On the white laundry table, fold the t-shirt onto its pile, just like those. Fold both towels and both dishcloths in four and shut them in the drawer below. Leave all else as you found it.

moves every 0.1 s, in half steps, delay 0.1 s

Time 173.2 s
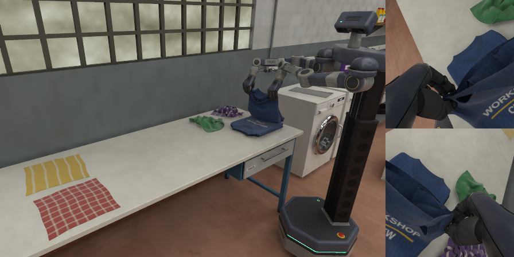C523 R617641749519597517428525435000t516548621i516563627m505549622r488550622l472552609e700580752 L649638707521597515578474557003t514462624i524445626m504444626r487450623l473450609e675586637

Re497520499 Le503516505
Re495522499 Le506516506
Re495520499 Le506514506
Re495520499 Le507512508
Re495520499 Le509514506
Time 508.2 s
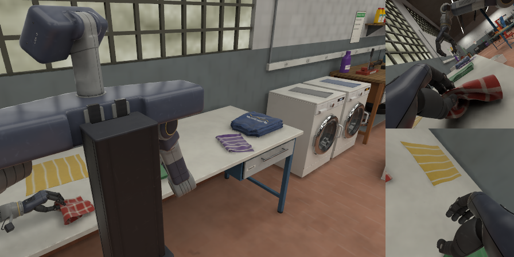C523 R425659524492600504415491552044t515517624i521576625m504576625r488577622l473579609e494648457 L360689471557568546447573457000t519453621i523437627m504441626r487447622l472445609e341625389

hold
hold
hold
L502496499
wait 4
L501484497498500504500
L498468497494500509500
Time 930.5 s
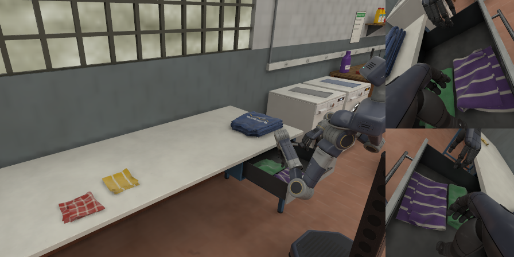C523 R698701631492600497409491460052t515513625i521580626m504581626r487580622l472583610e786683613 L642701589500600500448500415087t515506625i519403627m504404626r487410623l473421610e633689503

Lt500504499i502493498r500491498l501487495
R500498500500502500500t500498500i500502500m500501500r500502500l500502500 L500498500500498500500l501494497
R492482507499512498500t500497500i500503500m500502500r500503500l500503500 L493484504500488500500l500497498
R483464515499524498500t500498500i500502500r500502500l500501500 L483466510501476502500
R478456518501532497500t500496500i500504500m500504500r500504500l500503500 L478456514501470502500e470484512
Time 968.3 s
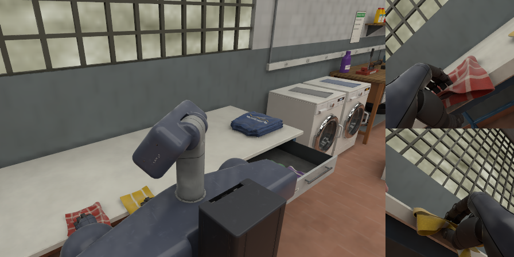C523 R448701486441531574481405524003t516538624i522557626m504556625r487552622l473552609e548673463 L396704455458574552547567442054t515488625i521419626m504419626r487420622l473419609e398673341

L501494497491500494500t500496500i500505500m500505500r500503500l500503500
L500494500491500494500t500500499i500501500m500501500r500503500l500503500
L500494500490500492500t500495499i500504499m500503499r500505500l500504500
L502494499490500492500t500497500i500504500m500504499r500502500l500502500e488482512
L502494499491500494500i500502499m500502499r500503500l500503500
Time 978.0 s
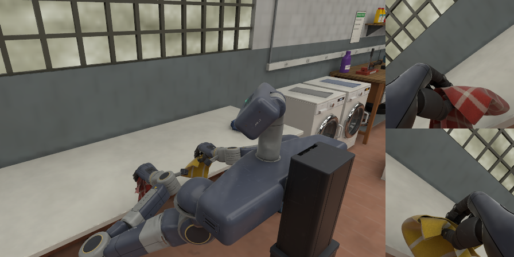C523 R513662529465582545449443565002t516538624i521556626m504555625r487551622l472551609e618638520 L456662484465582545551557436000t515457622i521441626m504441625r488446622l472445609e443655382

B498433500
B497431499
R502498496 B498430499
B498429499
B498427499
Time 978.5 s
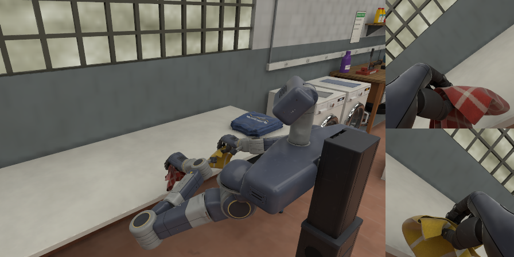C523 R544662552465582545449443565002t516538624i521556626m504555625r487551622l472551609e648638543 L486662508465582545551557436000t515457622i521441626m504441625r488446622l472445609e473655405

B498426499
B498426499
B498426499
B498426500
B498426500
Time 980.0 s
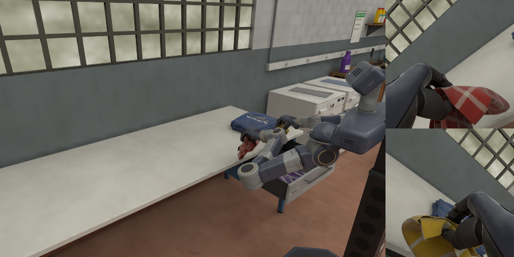C523 R640662626465582545450443565002t516538624i521556626m504555625r487551622l472551609e744639616 L583662582465582545550557435000t515457622i521441626m504441625r488446622l472445609e568655480

B499441499
B498444499
B498447499
B498450499
B499452500
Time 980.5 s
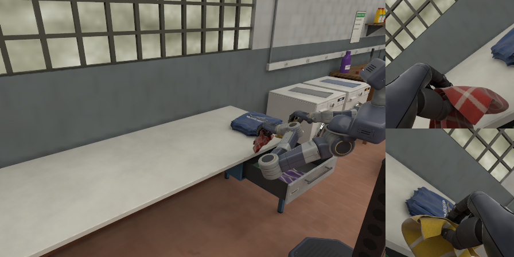C523 R666662646465582545450443565002t516538624i521556626m504555625r487551622l472551609e770639635 L609662602465582545550557435000t515457622i521441626m504441625r488446622l472445609e593655499

B499455500
B499459500
B499463499
B499466499
B499470500
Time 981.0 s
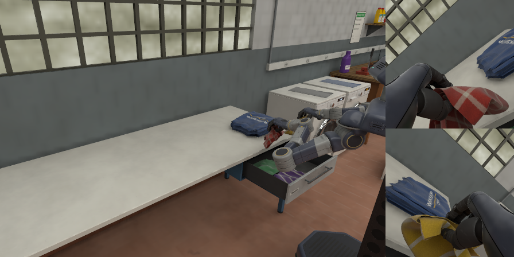C523 R686662660465582545450443566002t516538624i521556626m504555625r487551622l472551609e790639650 L628662617465582545550557435000t515457622i521441626m504441625r488446622l472445609e613655514

B499474500
B499477500
B499481500
B500485500
B500489500
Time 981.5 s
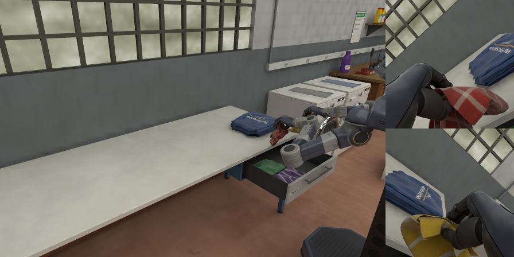C523 R697662669465582545450443566002t516538624i521556626m504555625r487551622l472551609e801639658 L639662625465582545550557435000t515457622i521441626m504441625r488446622l472445609e624655523

B500493500
hold
hold
hold
hold
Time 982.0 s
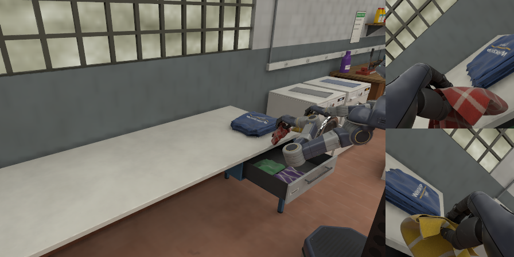C523 R700662671466582545450443566002t516538624i521556626m504555625r487551622l472551609e804639660 L642662627465582546550557435000t515457622i521441626m504441625r488446622l472445609e627655525

hold
hold
hold
hold
hold
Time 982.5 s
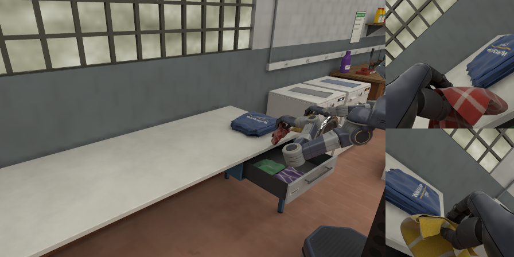C523 R700662670466582545450443566002t516538624i521556626m504555625r487551622l472551609e804639660 L642662627465582546550557435000t515457622i521441626m504441625r488446622l472445609e627655525

hold
hold
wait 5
R500516484 L502512485500510500500
R498534471503498501500 L503526470497518499500
R497538464504498502500 L503530463497520499500
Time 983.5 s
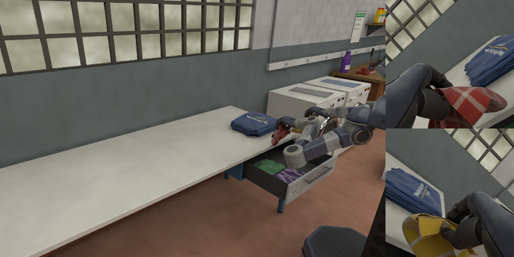C523 R699665668465582545450443565002t516538624i521556626m504555625r487551622l472551609e803640660 L642664625468582547547557432000t515457622i521441626m504441625r488446622l472445609e627655521

R498538466e485530498 L506530464499522498500
R498540466503500501500e483530499 L507530465498522497500
R498540466504498502500e482530494 L505530466496522498500
R496540467 L504530465497522499500
R497540469501498502500 L504530465499522498500
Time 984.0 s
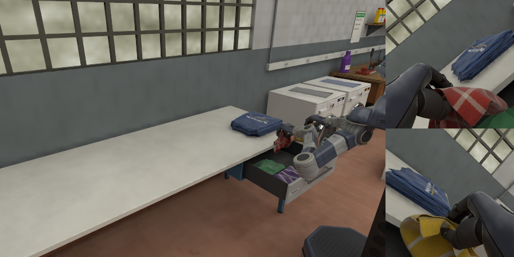C523 R698676659463580547450440563002t516538624i521556626m504555625r487551622l472551609e799649659 L643673616479584550532554423000t516457622i521441626m504441625r488446622l472445609e631653499

R498540466503498501500 L505528466499522498500
R499538468 L505530466497522499500
R494538483501500502500e485520495 L506532471495522499500
R492536498501500502500e489512497 L506532480495524499500
R490536503501500502500e491512496 L507532481496526500500
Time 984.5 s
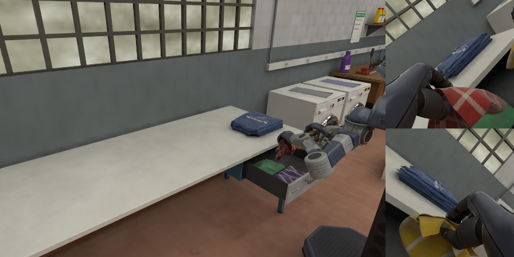C523 R697686653462579548451438561002t516538624i521556626m504555625r487551622l472551609e795657656 L645681607490585551516552416000t516457622i521441626m504441625r488446622l472445609e636644484

R491536505501500502500 L507532481497526499500
R490534503503500501500 L507530481496526498500
R490536503503500501500 L507532481495526499500
R489536505501500502500 L507532481496526500500
R490534506501500502500 L507530481496526500500
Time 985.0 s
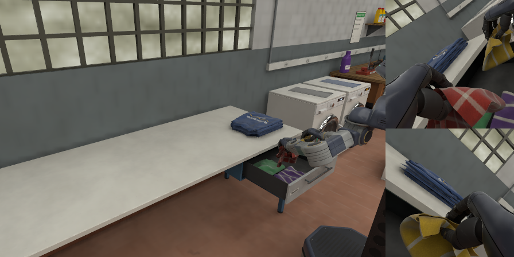C523 R693697654461577550451437560002t516538624i521556626m504555625r487551622l472551609e792661655 L647691602503587548494549413000t516457622i521441626m504441624r488446622l472445609e633630483

R491530508e490506499 L506524487496524500500
R490528511 L505520492496520500500
R489524513 L506518494496518500500
R490524515 L506518494498518501500
R492524514 L506516494498518501500
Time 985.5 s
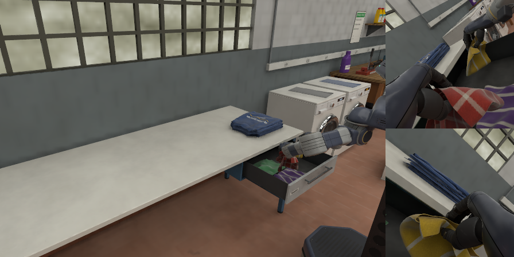C523 R690705657460577550452436560002t516538624i521556626m504555625r487551622l472551609e790664654 L649697599513589544476545414000t516457622i521441626m504442624r488446622l472445609e629623490

R493522511 L506516494496516500500
R495514508 L502510496497510499500
L502502499500504500500
hold
hold
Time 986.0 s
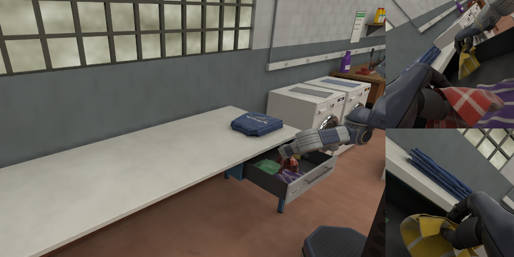C523 R688709660460577550452436560002t516538624i521556626m504555625r487551622l472551609e789665653 L649700598517590541467544416000t516457622i521441626m504442624r488446622l472445609e627621495

hold
hold
R503498501 L503498501
L505496501
hold
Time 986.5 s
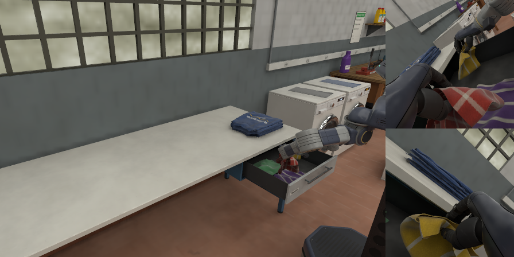C523 R689709660460577550452436560002t516538624i521556626m504555625r487551622l472551609e789665653 L650700598516590541467544416000t516457622i521441626m504442624r488446622l472445609e627621495

hold
hold
hold
hold
hold
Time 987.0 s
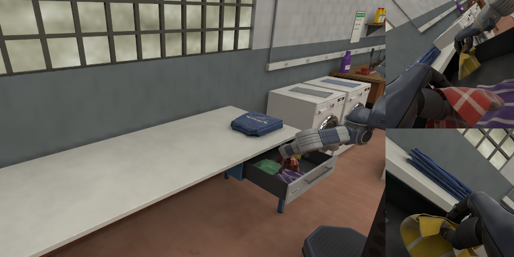C523 R689709660460577550452436560002t516538624i521556626m504555625r487551622l472551609e789665653 L650700599516590541467544416000t516457622i521441626m504442624r488446622l472445609e627621495

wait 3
R497504507501498502500
R492510514501496502500
R490514515500496500500
R490512515500496500500e492490507
R490512515500494500500
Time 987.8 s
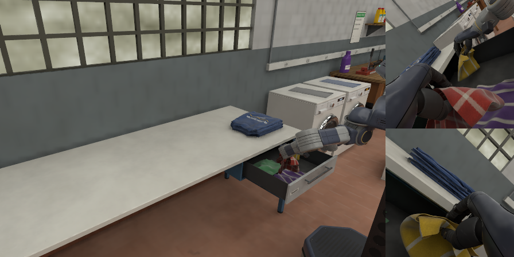C523 R687711662459577550451436559002t516538624i521556626m504555625r487551622l472551609e789664654 L650700599516590541467544416000t516457622i521441626m504442624r488446622l472445609e627621495

R490512515 L502500499
R490512515500496500500
R491512512500496500500
R499512503499496498500
R508510490496498498500
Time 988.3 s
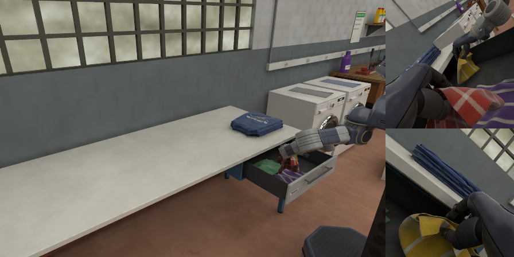C523 R684715666457577548448436556002t516538624i521556626m504555625r487551622l472551609e787663655 L650700599516590541467544416000t516457622i521441626m504442624r488446622l472445609e627621495

R512508486496500498500 L502498499
R512510486496500498500
R513512487496500498500
R513512487496500498500
R511510487498500497500
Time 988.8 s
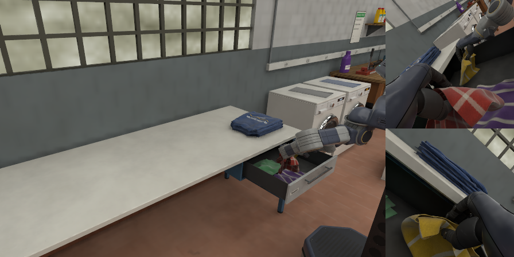C523 R686718663459579545446439558002t516538624i521556626m504555625r487551622l472551609e789664654 L650700599516590541467544416000t516457622i521441626m504442624r488446622l472445609e627621495

R511510487498500497500e497500502
R511510487495502496500
R511510487494502494500
R512512488494502494500
R510512489494502494500
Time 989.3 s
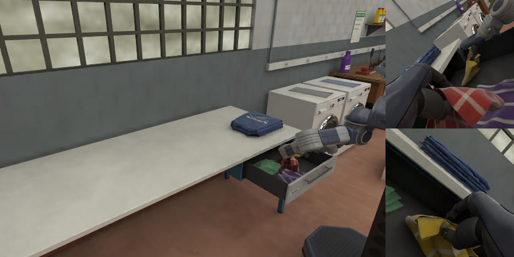C523 R689722660462582542444443561002t516538624i521556626m504555625r487551622l472551609e789664654 L650700599516590541467544416000t516457622i521441626m504442624r488446622l472445609e627621495

R510512489494502494500
R509510488495502496500
R512512488494504494500
R510512489494502494500
R505506492496500498500
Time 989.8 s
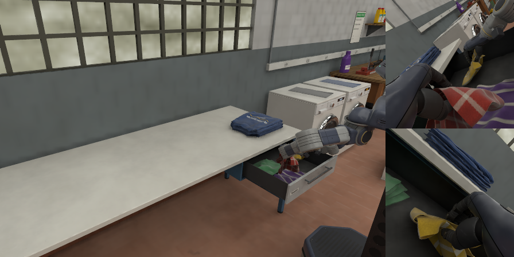C523 R692725657468587538443450565002t516538624i521556625m504554625r487551622l472551609e789666653 L650700599516590541467544416000t516457622i521441626m504442624r488446622l472445609e627621495

hold
hold
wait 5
R504506500495502496500
R503512498490504492500
R503514498488504491500
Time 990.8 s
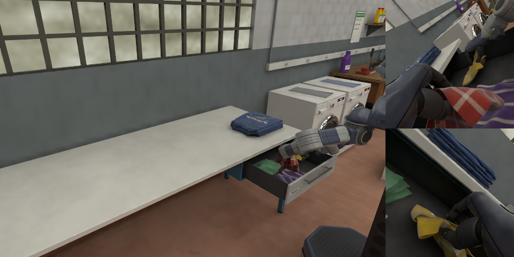C523 R692727656470588536442453567002t516538624i521556625m504554625r487551622l472551609e789666653 L650700599516590541467544416000t516457622i521441626m504442624r488446622l472445609e627621495

R502514496488502491500m500495498
R503514498489502490500
R502514499489504490500e487494506
R496512505e486496504
R491510512r500498499e489500502
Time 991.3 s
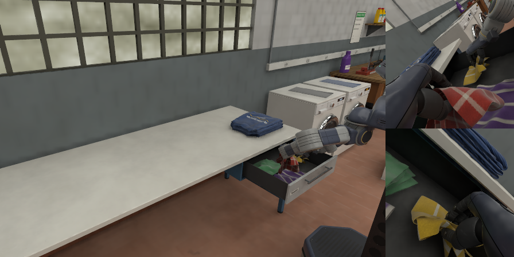C523 R693732655479594526441466573002t516538624i521556625m504554625r487551622l472551609e787666653 L650700599516590541467544416000t516457622i521441626m504442624r488446622l472445609e627621495

R489510516e491502501
R489510516e490502499
R488510514501500502500e490502499
R489512516
R489512516t502519493
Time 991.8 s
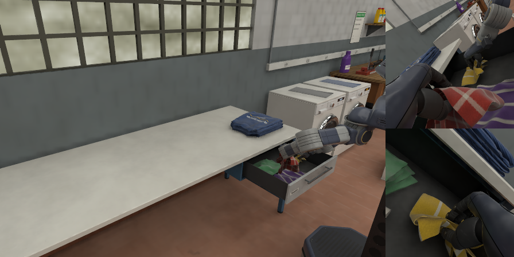C523 R690735659480594526441467574002t516538624i521556625m504554625r487550622l472551609e784666653 L650700599516590541467544416000t516457622i521441626m504442624r488446622l472445609e627621495

R488510514501500502500
R488506514
R489504516504500502500
R489504516
R489504513
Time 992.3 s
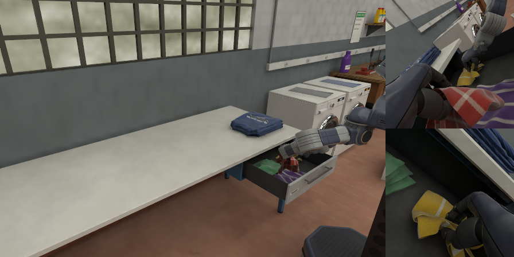C523 R686737664479594528441465573002t516538624i521556625m504554625r487550622l472551609e781667653 L650700599516590541467544416000t516457622i521441626m504442624r488446622l472445609e627621495

R489502516502500503500e488498503
R489502516
R489504516504500502500
R489504513
R489504513
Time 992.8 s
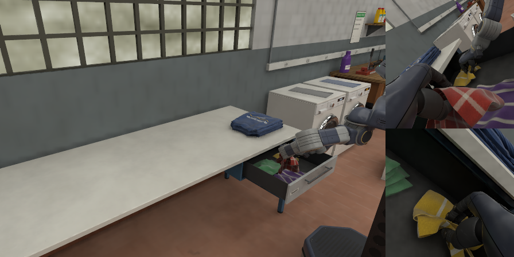C523 R682739668477593530442462572002t516538624i521556625m504554625r487550622l472551609e778667653 L650700599516590541467544416000t516457622i521441626m504442624r488446622l472445609e627621495

R490502515501500502500
R495500510
R499500503501500502500
hold
hold
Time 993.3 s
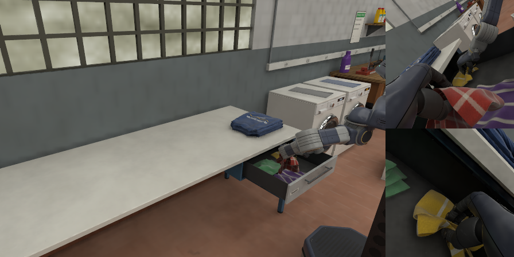C523 R680739671476592531442461572002t516538624i521556626m504554625r487550622l472551609e777668652 L650700599516590541467544416000t516457622i521441626m504442624r488446622l472445609e627621495

hold
R500500500499500498500t501516494i500490496m501497498r500501500l500501500
R498500501t500507497i500496498m501501499r500505500l499505501
R499498503t499498500i500502500m500505501r500507500l500507500
R499498503t499494501i500506500m500507501r501508499l500509500
R498498501497500499500t499494501r500507500
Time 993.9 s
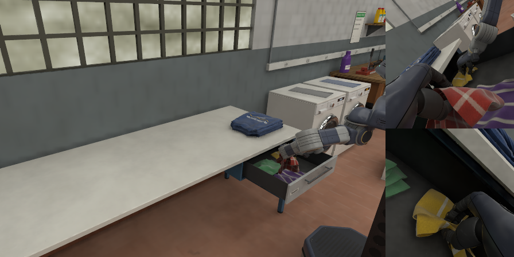C523 R679740671477592530442462572005t516537624i521557625m504557625r487555622l472556609e776668653 L650700599516590541467544416000t516457622i521441626m504442624r488446622l472445609e627621495

Rt500492500i500507500m500506500r500508500l501508500
R500498500t500497500i500503500m500502500r500504500
R498498501t500495500i500505500m500505500r500506500l500507500
R499498503499500498500t500497500i500503500m500503500r500504500
Rt500495500i500505500m500506500r500506500l500506500
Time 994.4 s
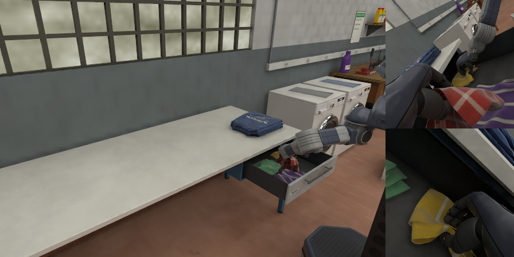C523 R679739672477593529442463572021t515529625i521565625m504564626r488564621l473567609e776667653 L650700599516590541467544416000t516457622i521441626m504442624r488446622l472445609e627621495

R500498500499500498500t500497500i500502500m500503500r500503500l500503500
R503498493496500498500t500496500i500503500m500504500r500504500l500503500
R510498489495500496500i500503500l500502500e500490507
R513498487494500494500m500502500r500502500l500502500e500488507
R512498486494500494500t500498500i500503500m500502500r500502500l500503500e503490505
